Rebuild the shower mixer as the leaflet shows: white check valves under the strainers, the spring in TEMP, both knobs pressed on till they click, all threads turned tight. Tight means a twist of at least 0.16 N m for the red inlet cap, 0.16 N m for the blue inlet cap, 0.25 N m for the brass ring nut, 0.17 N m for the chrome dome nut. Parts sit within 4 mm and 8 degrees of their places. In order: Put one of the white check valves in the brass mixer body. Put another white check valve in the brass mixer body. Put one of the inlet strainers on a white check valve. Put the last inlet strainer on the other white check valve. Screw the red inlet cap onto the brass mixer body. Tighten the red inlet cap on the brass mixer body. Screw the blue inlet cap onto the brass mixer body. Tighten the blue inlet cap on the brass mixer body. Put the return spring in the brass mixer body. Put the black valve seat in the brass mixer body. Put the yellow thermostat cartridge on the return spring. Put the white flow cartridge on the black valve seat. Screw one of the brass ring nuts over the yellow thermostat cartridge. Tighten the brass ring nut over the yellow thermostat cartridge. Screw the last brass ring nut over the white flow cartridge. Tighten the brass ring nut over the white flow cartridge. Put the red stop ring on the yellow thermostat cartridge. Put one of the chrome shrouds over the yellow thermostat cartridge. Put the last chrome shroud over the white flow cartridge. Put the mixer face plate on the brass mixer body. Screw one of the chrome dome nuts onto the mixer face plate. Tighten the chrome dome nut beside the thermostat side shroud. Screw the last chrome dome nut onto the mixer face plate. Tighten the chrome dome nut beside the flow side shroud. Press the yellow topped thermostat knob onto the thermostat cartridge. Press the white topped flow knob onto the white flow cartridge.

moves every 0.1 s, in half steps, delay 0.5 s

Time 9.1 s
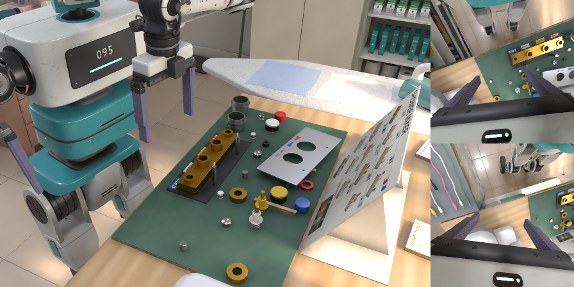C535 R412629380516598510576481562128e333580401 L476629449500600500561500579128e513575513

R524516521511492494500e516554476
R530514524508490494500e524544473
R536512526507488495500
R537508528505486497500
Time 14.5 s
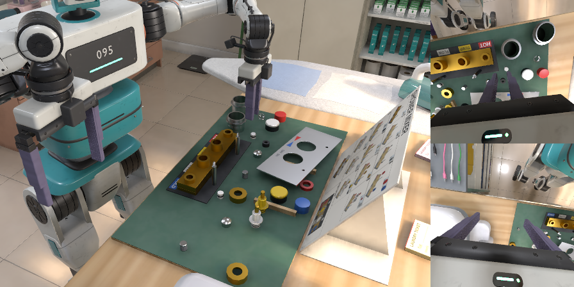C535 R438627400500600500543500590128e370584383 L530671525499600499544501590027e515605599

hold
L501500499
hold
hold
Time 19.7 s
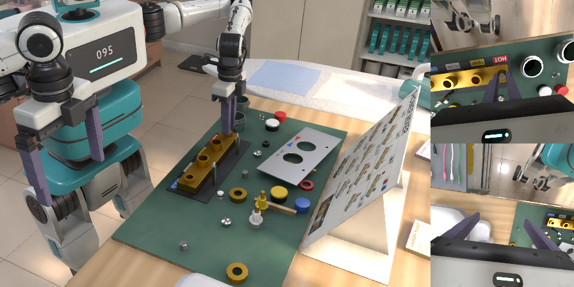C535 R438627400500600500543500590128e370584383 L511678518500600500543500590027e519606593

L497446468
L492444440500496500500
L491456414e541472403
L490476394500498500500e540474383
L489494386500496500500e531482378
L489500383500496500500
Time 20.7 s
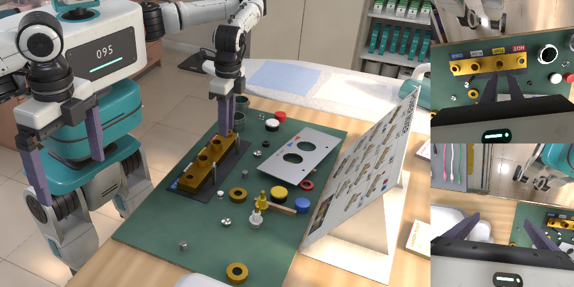C535 R438627400499600500543500590128e370584383 L509666493500600501540499592027e530599565

L495558434499496499500e488522438
L499572462e492528464
L500572482496498499500e498532487
L501546496497498500500
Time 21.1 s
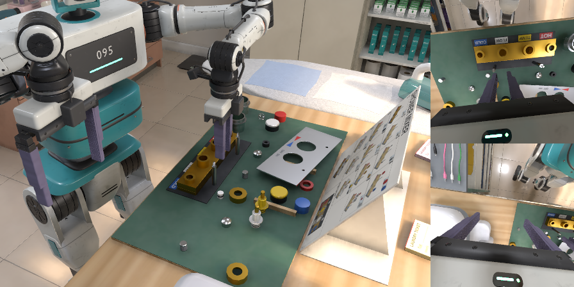C535 R438627400500600500543500590128e370584383 L506666468500600501538499593027e530599538

L500516500
hold
hold
hold
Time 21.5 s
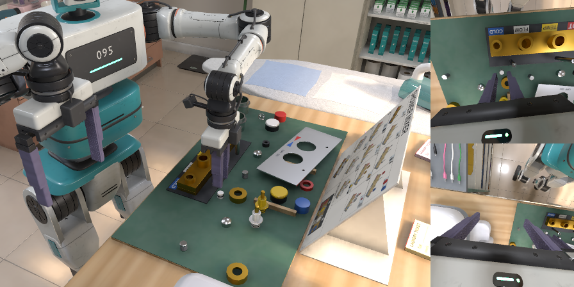C535 R438627400500600500543500590128e370585383 L505680458500600501536499593027e528605528

hold
hold
L501500501
hold
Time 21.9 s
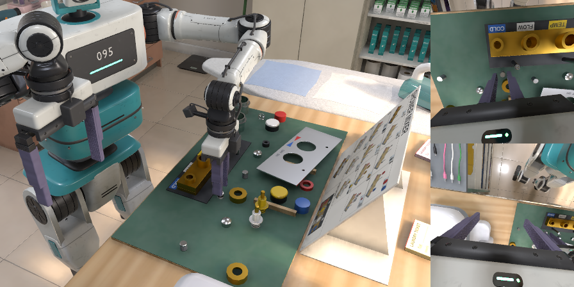C535 R438627400500600500543500590128e370585383 L505682458500600500536500593027e528606528

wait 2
L500508500
L500516503
L500520503
L500518500
L501510499
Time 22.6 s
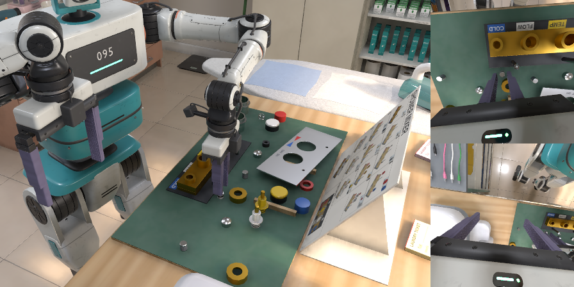C535 R438627400500600500543500590128e370585383 L505682458500600500536500593027e528606529

L500504500
hold
L500500500
L500500500499500499473
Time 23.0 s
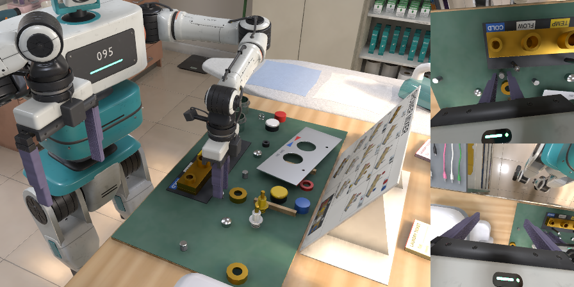C535 R438627400500600500543500590128e370585383 L505686458500600500536500593027e528608529

hold
hold
hold
hold
hold
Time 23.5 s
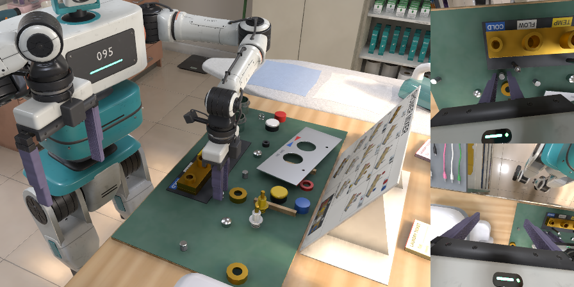C535 R438627400500600500543500590128e370585383 L505686458500600500536500593027e528608529

L500478500
L497450500
L485416505500502500500
L468402512501506501500
L445432520501508501500e497460500
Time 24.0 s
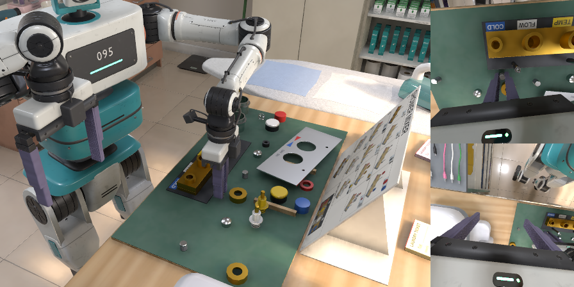C535 R438627400500600500543500590128e370585383 L505686458500600500536500593015e528608529

L425482527501508501500
L425522527500508500500
L436542524501508501500
L464530513
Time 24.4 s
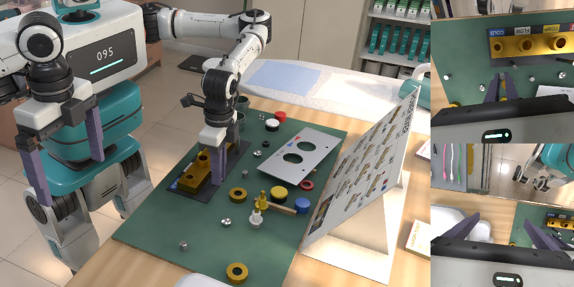C535 R438627400500600500543500590128e370585383 L502670459500600499537501593014e528601530

L488512505
hold
hold
L500506500
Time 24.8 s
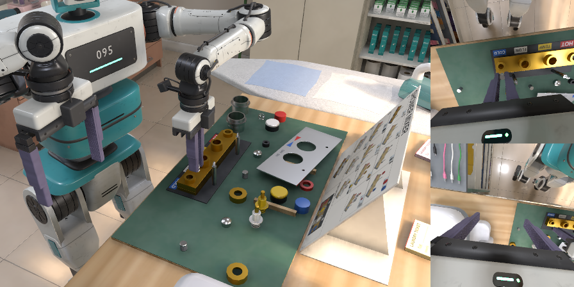C535 R438627400500600500543500590128e370584383 L487672465501600500543500590014e527600528

L500514500
L500516500
L500514500499500499500
L500512500
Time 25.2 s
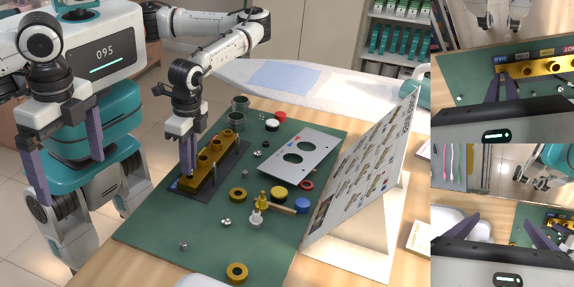C535 R438627400500600500543500590128e370584383 L485673465500600500543500590014e527601528

L500512500
hold
hold
L500500500
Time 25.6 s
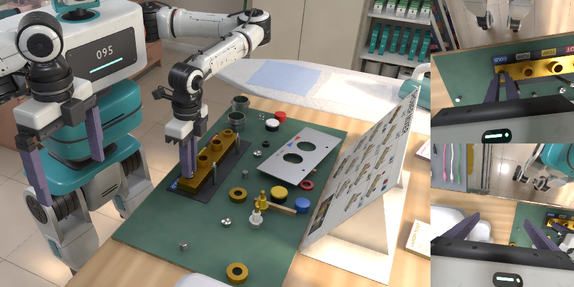C535 R438627400500600500543500590128e370584383 L485676465500600500543500590014e527603528

hold
L500500500500500500513
hold
hold
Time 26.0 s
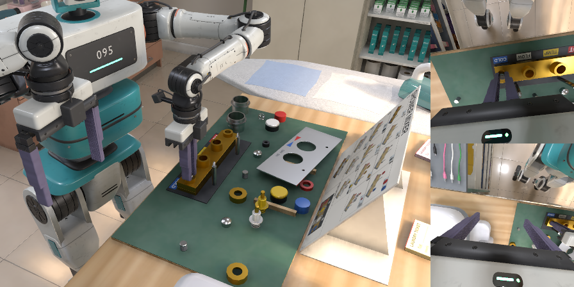C535 R438627400500600500543500590128e370584383 L485678465500600500543500590014e527604527

hold
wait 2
L510474504
L525448508
L549444517
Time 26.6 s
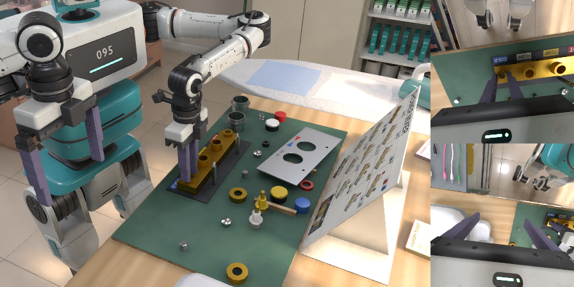C535 R438627400500600500543500590128e370584383 L485678465500600500543500590027e527604527

L574454525e510474557
L592474531
L600498533
L594532530
L581558527
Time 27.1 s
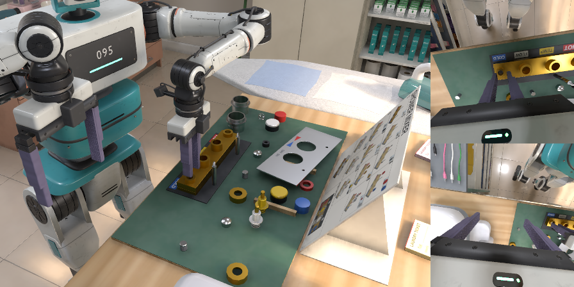C535 R438627400500600500543500590128e370584383 L489671467500600499543500590027e529600533

L564564522
L546554517
L526530510
hold
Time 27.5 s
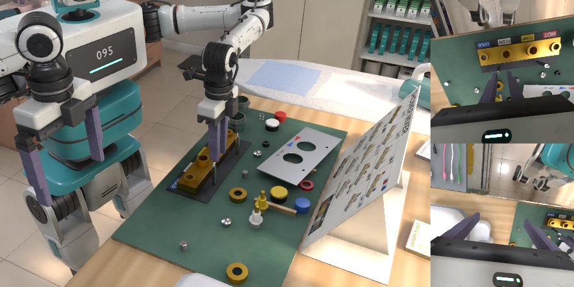C535 R438627400500600500543500590128e370584383 L509667473500600499543501590027e531600547

L500500500500500500500
hold
hold
hold
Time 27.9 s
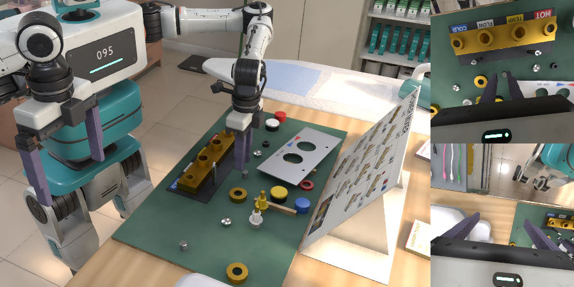C535 R438627400500600500543500590128e370584383 L522680478500600500543500590027e531606553

hold
L499500499
hold
L499500499
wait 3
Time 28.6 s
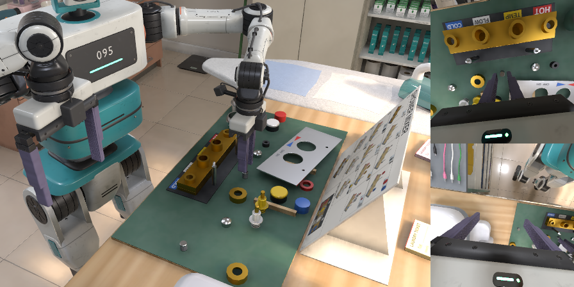C535 R438627400500600500543500590128e370584383 L522680478500600500543500590027e531606553

L501510499
L501520499
L500524500
L500522500e501502496
L500514500
hold
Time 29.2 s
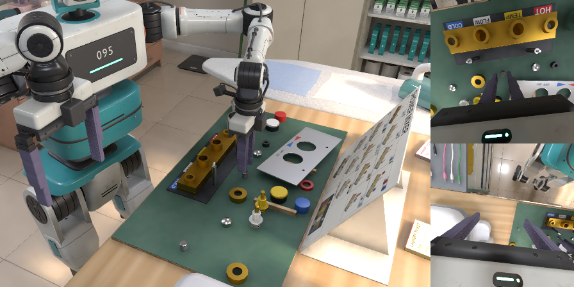C535 R438627400500600500543500590128e370584383 L522680478500600500543500590027e531606552

hold
hold
L500500500500500500473
hold
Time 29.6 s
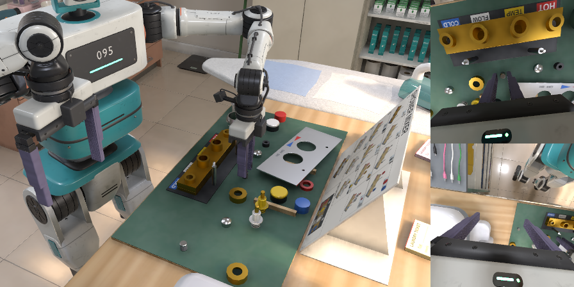C535 R438627400500600500543500590128e370584383 L522685478500600500543500590027e531607552

hold
hold
hold
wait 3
L495470514
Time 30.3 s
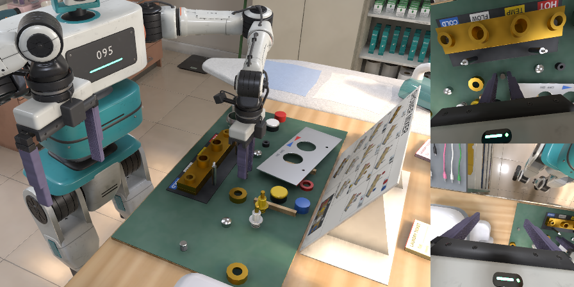C535 R438627400500600500543500590128e370584383 L522685478500600500543500590017e531607552

L490438532
L487420553
L480416573
L477428589
L474450598
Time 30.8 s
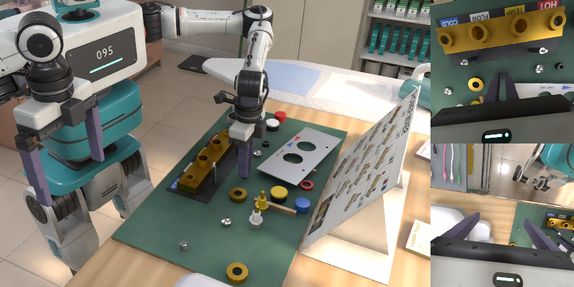C535 R438627400500600500543500590128e370584383 L521683479500600500543500590014e531607553

L472484604
L472514604
L478542585
L485554559
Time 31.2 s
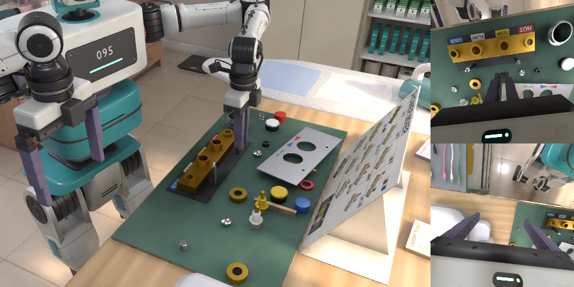C535 R438627400500600500543500590128e370584383 L518666494501600499543501590014e529600569

L492538527
L498512509503500500500
hold
L500500500
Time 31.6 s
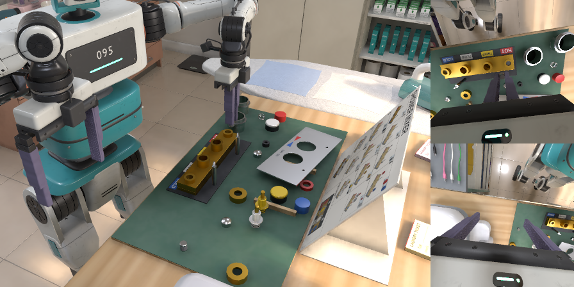C535 R438627400500600500543500590128e370584383 L512667515500600499543501590014e521603590

L500502500
L500508500
L500514500e499494501
L500518500e500496500
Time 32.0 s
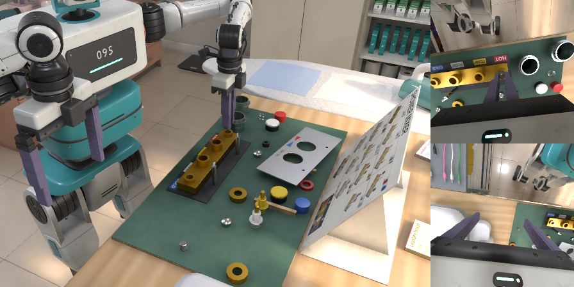C535 R438627400500600500543500590128e370584383 L511672518500600500543500590014e519605593

L500518500
L500518500
L500514500
L500508500
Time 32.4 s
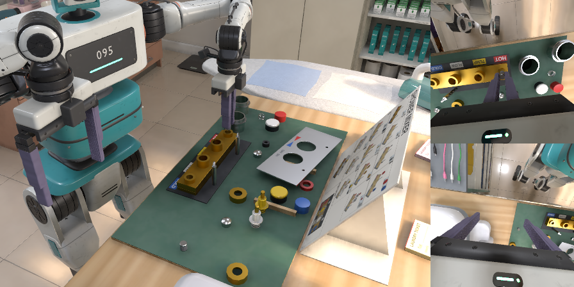C535 R438627400500600500543500590128e370584383 L511674518500600500543500590014e519605593

hold
hold
L500500500500500500512
hold
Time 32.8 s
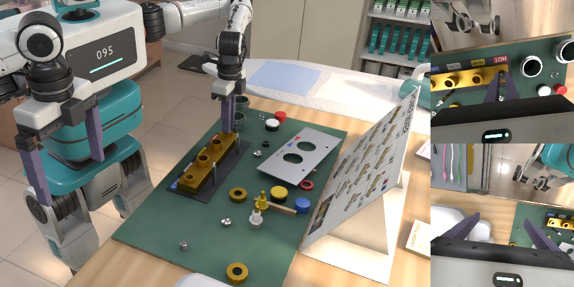C535 R438627400500600500543500590128e370584383 L511677518500600500543500590014e519606593

hold
hold
hold
hold
R526524507500500500460 L504472520
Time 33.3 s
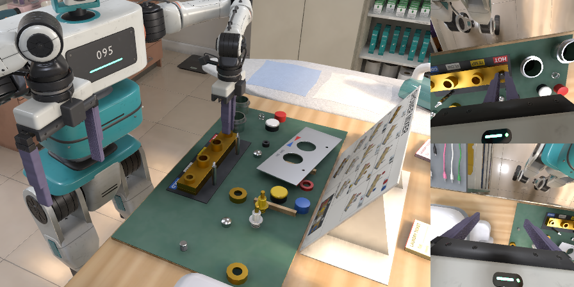C535 R438627400500600500543500590128e370584383 L511678518500600500543500590023e519606593

R550550516500500500460 L508444545
R569570522500500500460 L514432571
R581580524500500497460 L518428591
R582588525500500497460e575512500 L519430602500500500500
R582590525500500497460 L517436604
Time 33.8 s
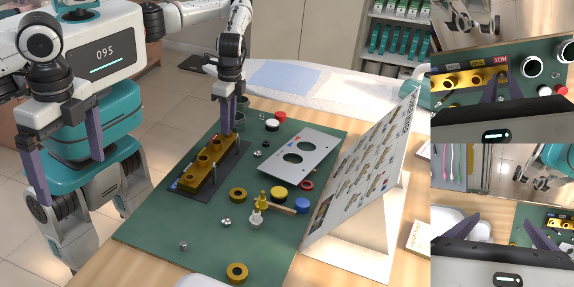C535 R440629401500600500543500590128e371584382 L511675520500600500543499590026e518605595

R581592524500500497464 L515448594
R579594522 L513460579
R579596522 L507478546
R575594521 L502494515
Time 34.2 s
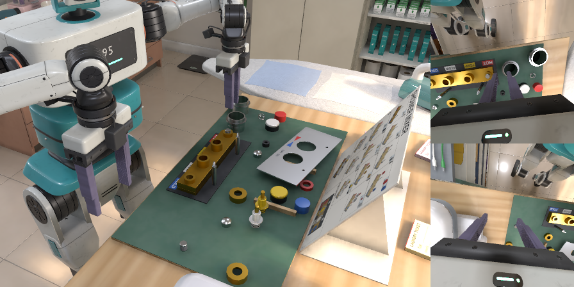C535 R457646406499600500543500590063e386587381 L515660538500600499543500590026e503607612

R565584518e566530522
R552566514e548524518
R530536508
R510512501
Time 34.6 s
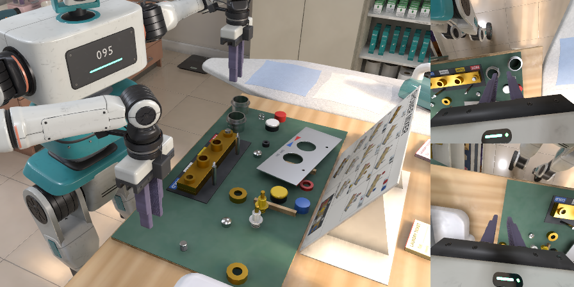C535 R474667411499600500543500590027e404594384 L517651554500600499543501590026e490611620

hold
hold
hold
hold
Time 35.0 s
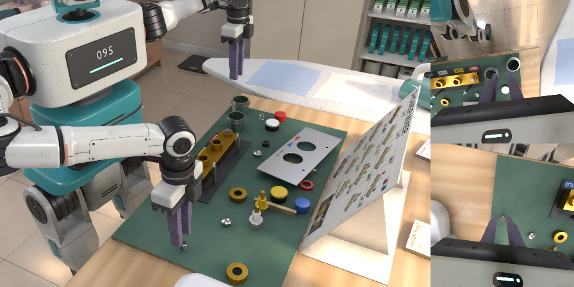C535 R485681414499600500543500590027e416600388 L518651555500600500543500590026e491610620

L501500501
hold
hold
hold
R500508500
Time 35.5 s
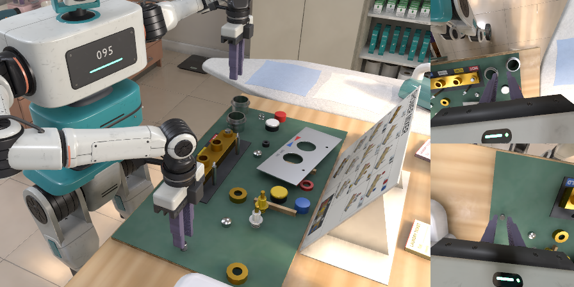C535 R485681414500600500543500590027e415600387 L517651555500600500543500590026e491610620

R499516501
R499520501
R500518500
R500512500
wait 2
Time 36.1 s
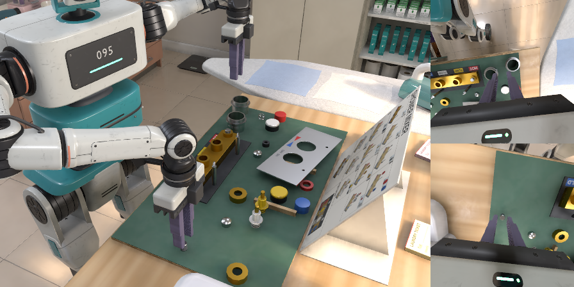C535 R485682414500600500543500590027e416601387 L518651555500600500543500590026e491610620

hold
R501500499500500500473
hold
R500500500
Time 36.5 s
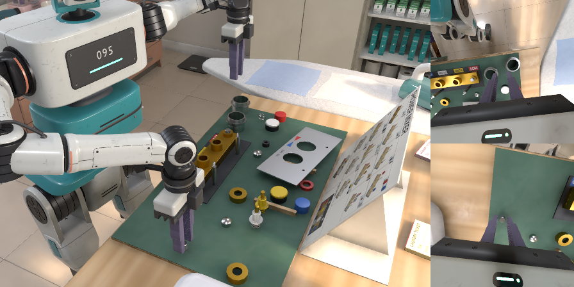C535 R485685414500600500543500590027e416602387 L518651555500600500543500590026e491610620

hold
hold
hold
hold
hold
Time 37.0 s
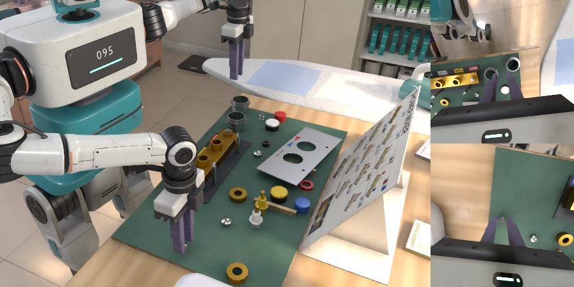C535 R485685414500600500543500590016e416602388 L518651555500600500543500590026e491610620

R500480518
R501460541
R501456574
R502462600
R502470612
R502474615
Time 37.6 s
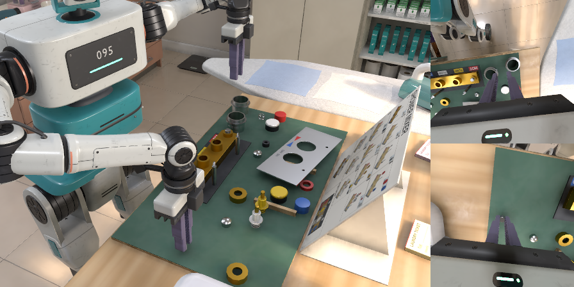C535 R485684416500600500543500590015e416601388 L518651555500600500543500590026e491610620

R503480617
R502484615e557484553
R503494599e550484552
R503500578e539496543
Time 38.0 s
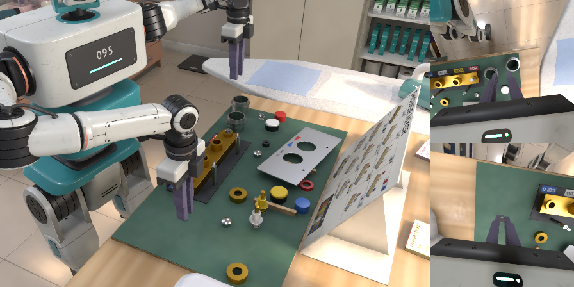C535 R485675436501600500543500590015e424597393 L518651555500600500543500590026e491610620

R500502543501502501500 L501500499
R499502513
hold
R500500500
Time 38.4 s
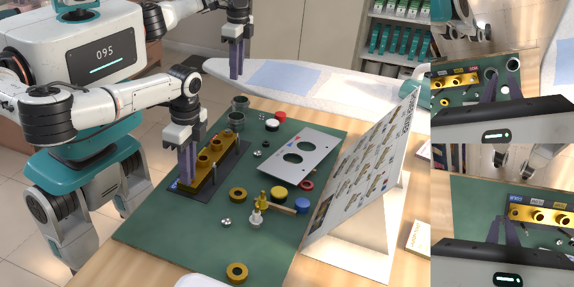C535 R485672460500600499543500590015e436593404 L518651555500600500543500590026e491610620

R500500500
R500508500
R500516500
R500518500
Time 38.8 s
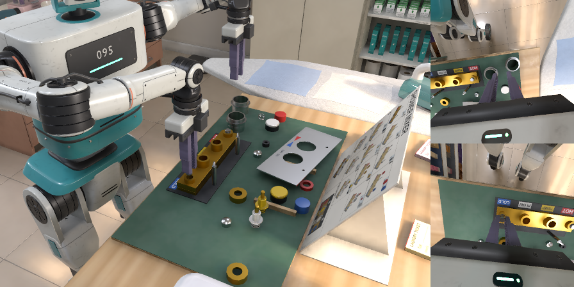C535 R485672465500600500544500590015e439594408 L518651555500600500543500590026e491610620

R500518500
R500516500
R500514500
R500508500
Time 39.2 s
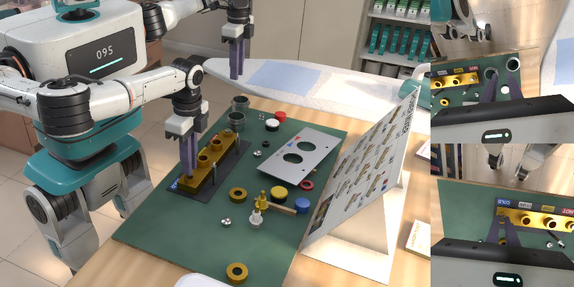C535 R485674465500600500544500590015e439595408 L518651555500600500543500590026e491610620

hold
hold
R500500500500500500512
hold
